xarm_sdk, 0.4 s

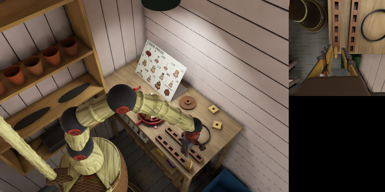R 52 -544 188, 1 2 -100, 61 -79 0, 28. Base. Camera -498 -314 1442, 61 -2 -79, -9 -99 -5
arm.set_servo_cartesian([52.4, -544.5, 188.1, -179.7, -1.3, 37.9])
arm.set_gripper_position(181)
base.move(0.0, 0.0, 0.0)

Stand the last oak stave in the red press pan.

arm.set_servo_cartesian([16.3, -564.4, 170.5, -179.9, -0.2, 35.1])
